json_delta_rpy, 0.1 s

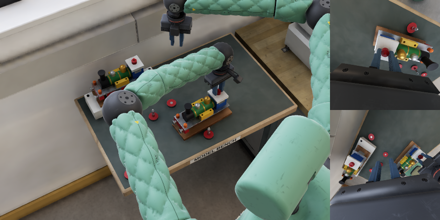R 835 -388 301, 0 0 -100, -80 -59 0, 23. L 638 -423 149, 0 0 -100, 12 99 0, 21. Base. Camera -73 438 1552, 45 -37 -81, -67 -74 -4

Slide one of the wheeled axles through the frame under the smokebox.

{"left": {"position": {"x": -0.1, "y": -0.4, "z": 0.0}, "rotation": {"roll": -0.1, "pitch": 0.0, "yaw": -11.3}, "grip": 0.10}}
